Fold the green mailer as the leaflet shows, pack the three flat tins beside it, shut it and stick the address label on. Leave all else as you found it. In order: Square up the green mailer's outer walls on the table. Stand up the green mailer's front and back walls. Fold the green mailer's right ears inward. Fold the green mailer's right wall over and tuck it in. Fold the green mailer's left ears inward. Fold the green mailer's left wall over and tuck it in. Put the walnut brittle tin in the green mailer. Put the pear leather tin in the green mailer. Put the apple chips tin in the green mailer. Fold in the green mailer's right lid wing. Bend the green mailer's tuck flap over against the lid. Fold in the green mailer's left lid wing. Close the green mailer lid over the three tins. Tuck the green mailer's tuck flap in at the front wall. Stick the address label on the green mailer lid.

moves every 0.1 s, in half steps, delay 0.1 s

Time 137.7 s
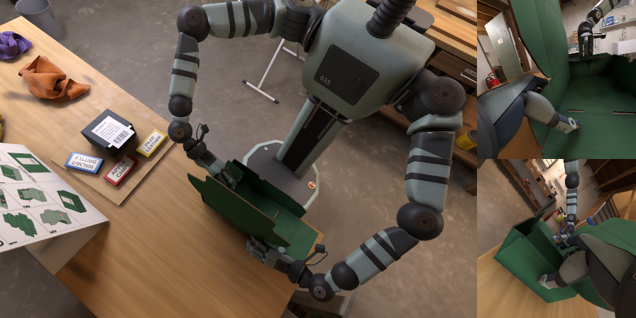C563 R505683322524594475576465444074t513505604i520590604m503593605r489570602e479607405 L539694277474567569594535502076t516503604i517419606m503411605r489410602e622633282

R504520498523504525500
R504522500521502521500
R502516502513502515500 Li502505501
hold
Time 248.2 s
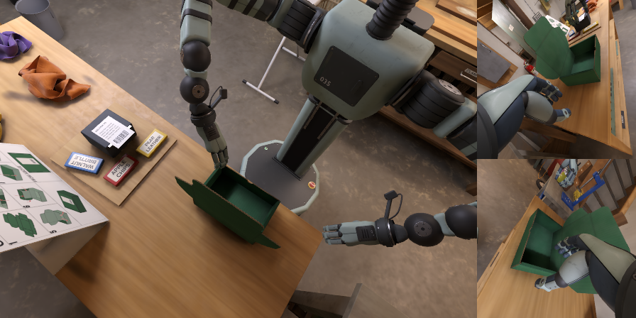C563 R500658333500600500553500415068t513499604i518580606m503579605r489580602e482583417 L580660279483597515598514516026t513480604i517441605m504441605r490441602e679605292

hold
hold
R500498502 L502498504
L504498504
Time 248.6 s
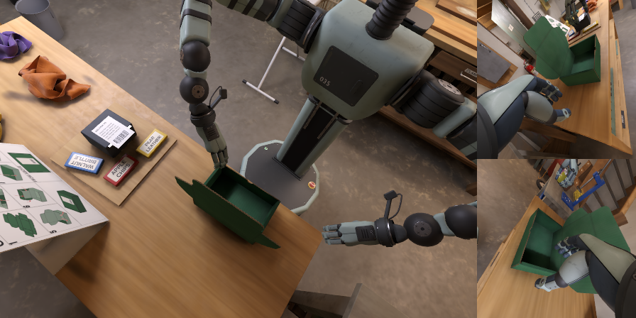C563 R499658333500600500553500415068t513499604i518580606m503579605r489580602e482583417 L580660279484598514598514515026t513480604i517441605m504441605r490441602e678605292

R498498504
hold
hold
L500500502
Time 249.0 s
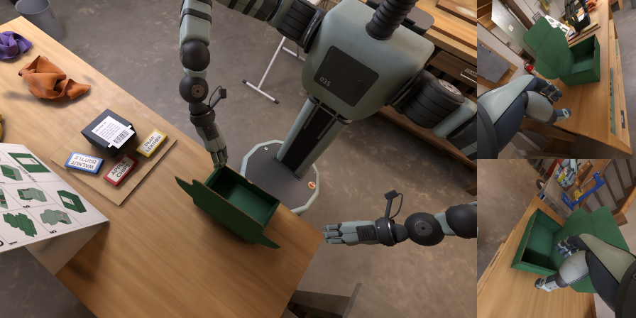C563 R499658333500600500553500415068t513499604i518580606m503579605r489580602e482583417 L580660280484598514598514515026t513480604i517441605m504441605r490441602e679605292

B500498501
R502500502 B500490509
B501477523
B502463538
